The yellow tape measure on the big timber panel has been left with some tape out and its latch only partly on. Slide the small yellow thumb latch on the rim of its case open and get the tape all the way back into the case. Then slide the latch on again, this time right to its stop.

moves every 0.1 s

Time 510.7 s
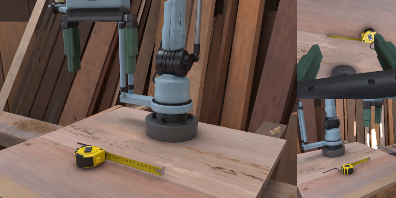C515 R483519368500600500403500523094

hold
R499503504496500501500
R497507510489500502500
R493512519481499503500
R491516526474499504500
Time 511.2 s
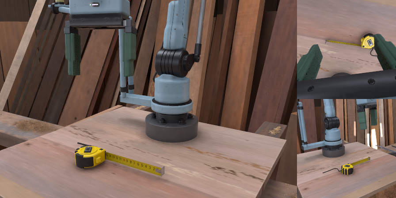C515 R482522372498599487403501523094

R489520531470498504485
R489523531470498504500
R488525531471498505500
R488527530474499505500
R488530530477499505500
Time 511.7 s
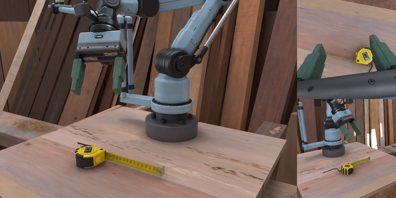C515 R477533387494581441402506518079

R488531527482498505500
R489531522489498505500
R490532518496498503500
R491534514502498502500
R492535508512498500500
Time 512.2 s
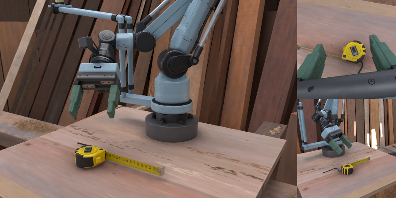C515 R471550397491570429401502514079

R494533502520498499500
R497525498520498499500
R498515497514499499500
R500506498507500499500
R500502499503500500500
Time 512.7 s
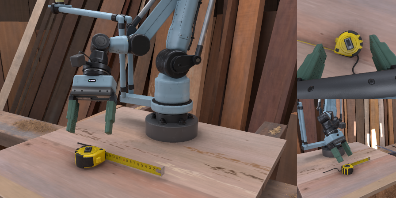C515 R470559397494585447401500512079

R500500500
hold
hold
R500504497
R500510494
R498518489
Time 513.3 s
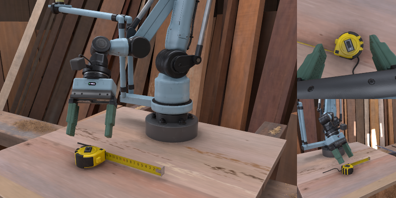C515 R469561396493585447401500512079

R497523486
R498523486
R499519488
R499514491
R499509494
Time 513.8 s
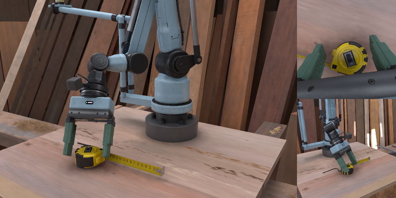C515 R469571389493585447401500512079

R500505497
hold
hold
R500500500500500500476
hold
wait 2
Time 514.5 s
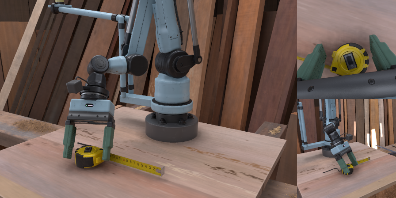C515 R469572389493585447401500512074

hold
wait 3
R500500500500500500520
hold
hold
hold
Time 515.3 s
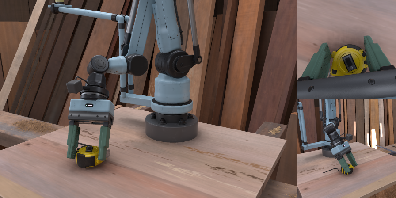C515 R469572389493585447401500512061

hold
hold
hold
hold
R500498502
R500492505
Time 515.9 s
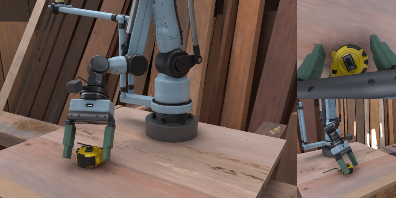C515 R469572389493585447401500512081

R501485509
R502479513501498502500
R503478514503493505500
R503485511505483512500
R502493506508475518500
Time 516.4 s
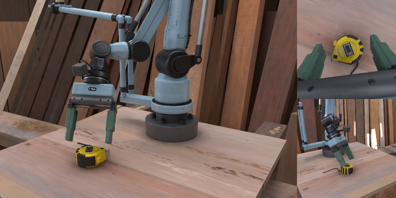C515 R470563394493586450400493502081

R502498502509471521500
R502500501510470521500
R502500502511469521500
R502500502511469520500
R503500502512469519500
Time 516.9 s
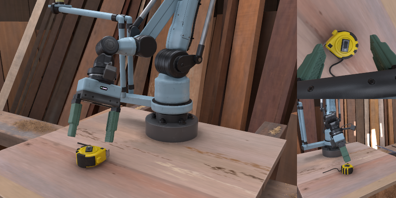C515 R470563396485590458421464451081

R503500501512469518500
R503500501513468517500
R502501501513468516500
R502501502514469516500
R502500502514468516500
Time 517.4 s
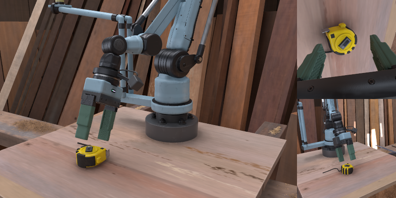C515 R472563396478592468469462413081

R502500502515468515500
R502500502515469513500
R502501501516469513500
R502502501516469512500
R501506500515470511500
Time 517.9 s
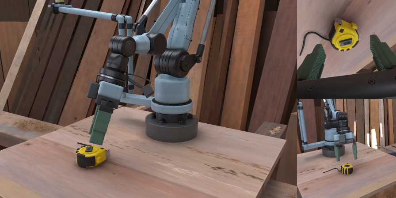C515 R473564397470593478527486405081

R498512499513475509500
R494520497508485505500
R492523496
R493519497
R496512498500500500476
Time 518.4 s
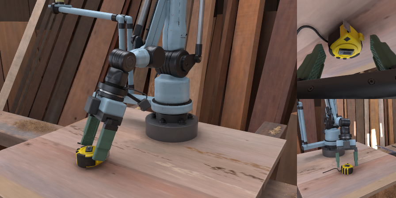C515 R470572396467593482549500413081

R498506499
hold
hold
hold
hold
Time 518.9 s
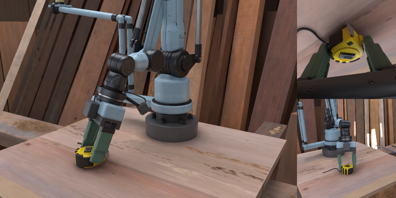C515 R470573396467593482549500413062

hold
hold
R500500500500500500519
hold
hold
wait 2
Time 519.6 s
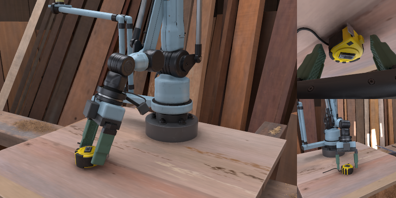C515 R470573396467593482549500413081

hold
R501497500500500500513
R504489502
R506480503
R508474504
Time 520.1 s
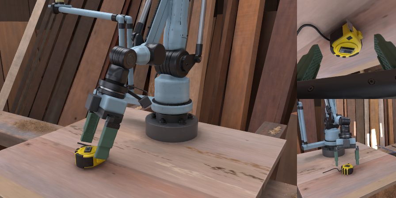C515 R471568396467593482549500413094

R508471504499500501500
R508470504499500502500
R507466504498500503500
R507463504498500504500
R506464504498500504500
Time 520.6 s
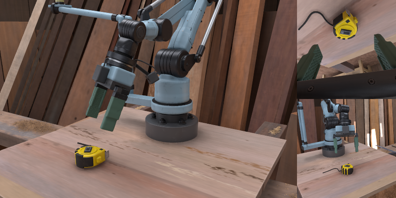C515 R475552399464591480549500413094

R504469503498500503500
R502478501
R501488500
R501497500500500501500
R500500500
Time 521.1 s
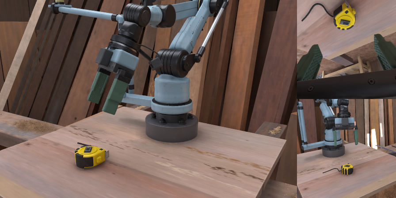C515 R476545399461590478549500413094

hold
hold
hold
hold
hold
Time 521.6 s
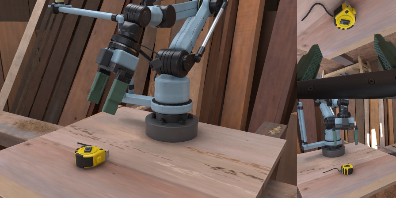C515 R476545399461590478549500413094

hold
hold
hold
hold
hold
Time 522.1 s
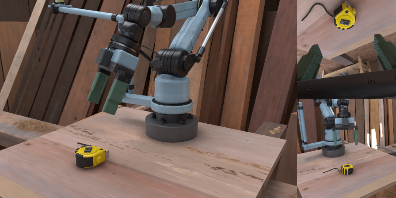C515 R476545399461590478549500413094

done
